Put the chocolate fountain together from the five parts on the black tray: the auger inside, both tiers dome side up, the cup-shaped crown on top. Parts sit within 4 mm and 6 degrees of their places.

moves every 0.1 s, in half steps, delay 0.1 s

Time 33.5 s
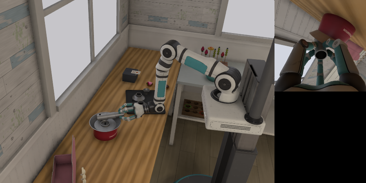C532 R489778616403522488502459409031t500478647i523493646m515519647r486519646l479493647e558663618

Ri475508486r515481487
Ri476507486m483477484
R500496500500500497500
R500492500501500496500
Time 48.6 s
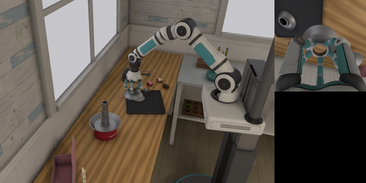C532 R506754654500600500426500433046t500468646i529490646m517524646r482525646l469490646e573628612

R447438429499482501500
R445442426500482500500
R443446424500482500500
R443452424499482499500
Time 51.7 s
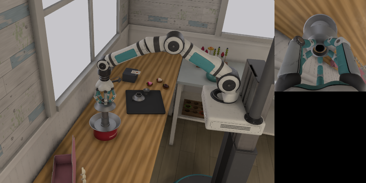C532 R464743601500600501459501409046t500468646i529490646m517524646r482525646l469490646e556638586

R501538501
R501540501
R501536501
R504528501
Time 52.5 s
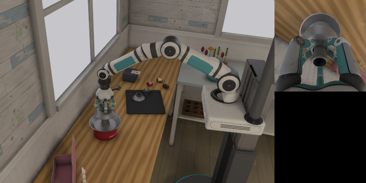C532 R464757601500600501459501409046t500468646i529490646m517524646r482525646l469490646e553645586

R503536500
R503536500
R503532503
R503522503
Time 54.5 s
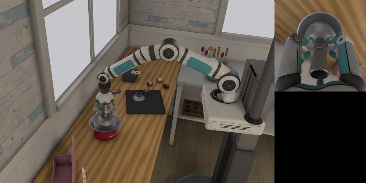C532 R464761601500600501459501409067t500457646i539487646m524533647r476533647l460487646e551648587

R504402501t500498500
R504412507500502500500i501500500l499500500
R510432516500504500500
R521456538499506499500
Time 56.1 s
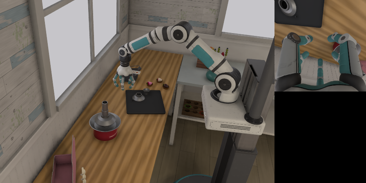C532 R493747657500600500429500430077t500454646i544486647m527538647r473537646l456486647e569632610

R547532588501518501500
R547536588501518501500
R545538587500516500500
R545542584500516500500
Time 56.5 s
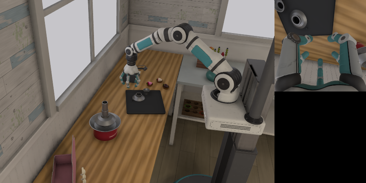C532 R503755677500600500420500441077t500454646i544486647m527538647r473537646l456486647e571638621

R544546583500516500500
R544552580503514500500
R543558576503514500500
R537564570500514500500
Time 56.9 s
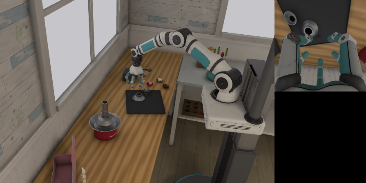C532 R512766695500600500413500450077t500454646i544486647m527538647r473537646l456486647e574649631

R532572561500512500500
R525574543501508501500
R515568524
R507548510503502500500
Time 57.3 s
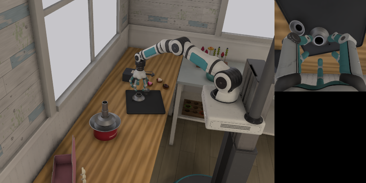C532 R518782707500600499410500457077t500454646i544486647m527538647r473537646l456486647e575665640

R504530501
R501512499
hold
hold
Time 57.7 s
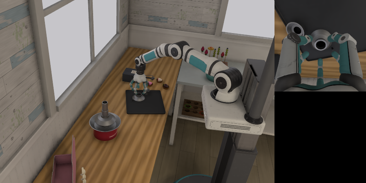C532 R519788708500600500410500457077t500454646i544486647m527538647r473537646l456486647e575672641

hold
hold
R501496496
R500496494
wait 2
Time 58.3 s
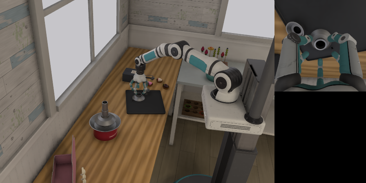C532 R519788707500600500410500457077t500454646i544486647m527538647r473537646l456486647e575672641

hold
R503504497t500503500i496501500m498497500r502497500l504501500
R503512497t500504500i495502500m497496500r503496500l505502500
R501518499t500504500
R501520499t500504500i495502500m497496500r503496500l505502500
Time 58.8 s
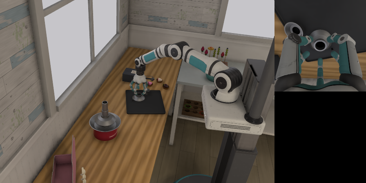C532 R519790707500600500410500457071t500456646i541487647m525535647r475535646l459487647e575673641

R501522496499500501500t500504500i495501500m497496500r503496500l505501500
R500520497t500504500i495501500m497496500r503496500l505501500
R501518499t500504500i495501500m497496500r503496500l505501500
R503516497t500504500i495502500m497496500r503496500l505502500
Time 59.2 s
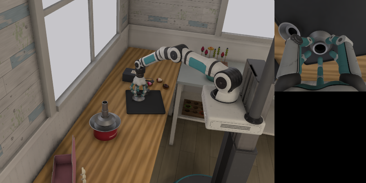C532 R519795707500600499410500457061t500461646i535488647m522531646r478530646l464488647e575678641

R501506499t500504500i495502500m497496500r503496500l505502500
Rt500504500i495502500m497496500r503496500l505502500
Rt500504500i495502500m497496500r503496500l505502500
Rt500504500i495502500m497496500r503496500l505502500
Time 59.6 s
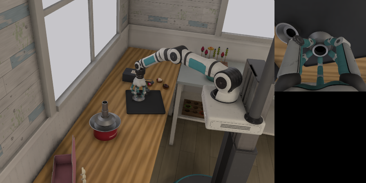C532 R519797707500600499410499457050t500466646i530490647m519526647r481526646l470490647e575680641

Rt500504500i495502500m497496500r503496500l505502500
Rt500504501i499500500m497496500r501500500l501500500
Rt500504500i500500499m500500499r500500499l500500499
Rt500502499i493502497m497496498r503495498l507502497
Rt500509495i483506492m491487493r510486493l517506492
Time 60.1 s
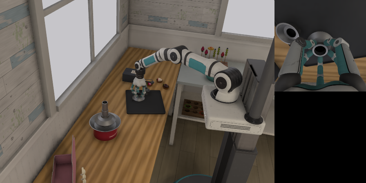C532 R519797707500600499410499457044t500470647i529491647m518524647r482525647l471491647e575680641

Rt500515492i475508487m485479488r515479488l525508487
R501496499t500517491i473509485m484478486r516478486l527509485
R501488499
R501476499t500516492i474510486l526509486
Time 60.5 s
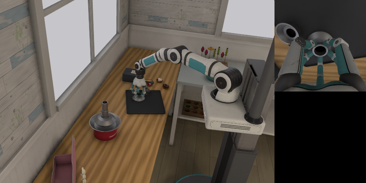C532 R519796707500600499410499457040t500472645i527491646m516523646r483522646l473491646e575679641

R501458496
R497440491m485478486
R492420480500496500500
R486410466500494500500
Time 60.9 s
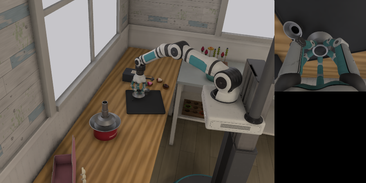C532 R518787706500600499410499457040t500472645i527491646m516523646r483522646l473491646e575672641

R478410452500492500500
R474416442500490500500
R470422434500488500500
R467428429499488499500
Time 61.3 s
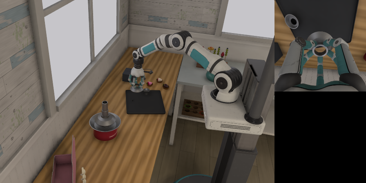C532 R513768695499600500413499451040t500472645i527491646m516523646r483522646l473491646e574654635

R463434424499486499500
R463438422500486500500
R462444417500484500500
R460448416500484500500
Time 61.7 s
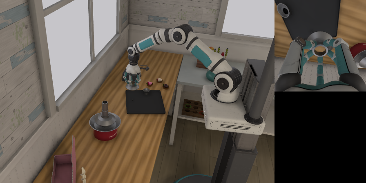C532 R504755679500600500418500442040t500472645i527491646m516523646r483522646l474491646e572641625

R460452416497484500500
R460454416497484500500
R459458415500484500500i474511486
R457460413500482500500
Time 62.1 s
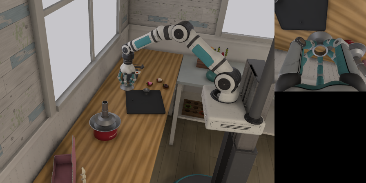C532 R495745661500600500426500432040t500472645i527491646m516523646r483522646l474491646e571633614

R457462410500482500500
R457466410499482501500
R457470410497482500500
R456470412499482499500
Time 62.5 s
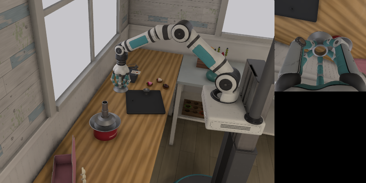C532 R485737641500600500436500423040t500472645i527491647m516523646r483522646l474491646e568629604

R455474410500482500500
R456478409499482501500
R456482409499482501500
R457488410500484500500
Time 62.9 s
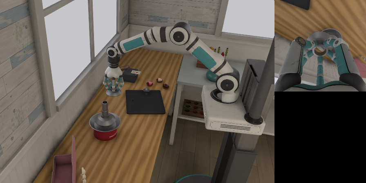C532 R474732621500600499448500415040t500472645i527491647m516523646r483522646l474491646e565629596

R459496415500484500500
R464508423499486501500
R477520447499490501500
R488532473
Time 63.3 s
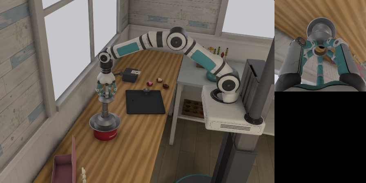C532 R465733603500600499457500410040t500472645i527491647m516523646r483522646l474491646e560633588

R494528491500498500500
R501522499i475512486m486477486r516479487l525509487
R504510501499500501500
hold
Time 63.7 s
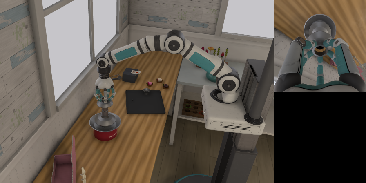C532 R464739601501600500459500409040t500472645i527491647m516523646r483523646l474492646e557637586

hold
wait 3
R503498503
R504498504
hold
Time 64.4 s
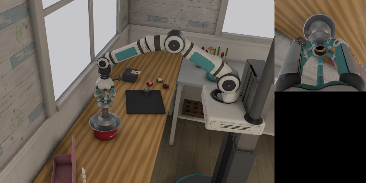C532 R464740601500600499459499409040t500472645i527491647m517523646r484523646l474492646e557637586

hold
hold
R501502501
R500506503
R501508501
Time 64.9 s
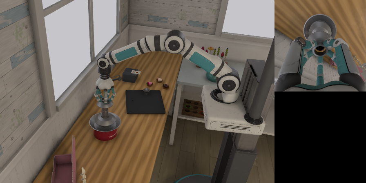C532 R464740601500600499459499409040t500472645i527491647m517523646r484523646l474492646e557637587

R501510501
R503512500
R503512500
R503520500499500501500
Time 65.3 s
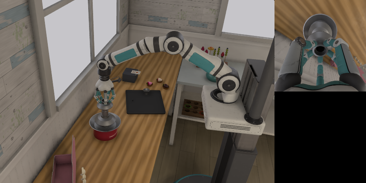C532 R464743601500600499459499409040t500472645i527491647m517523646r484523646l474492646e556638587

R501528501
R503532503
R503532503
R504530501m486477485r517480486l525510487
